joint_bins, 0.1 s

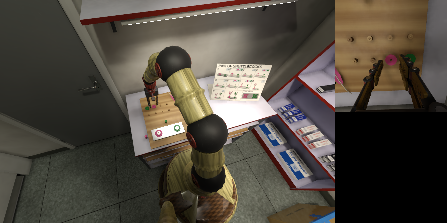R joints -6 26 32 84 0 38 10, 631 67 63, 0 0 -100, 7 100 0, 43. Torso joints 245. Camera 44 168 901, 49 -19 -85, -35 -94 0

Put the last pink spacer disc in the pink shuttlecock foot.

128 128 128 128 128 129 129 83 128
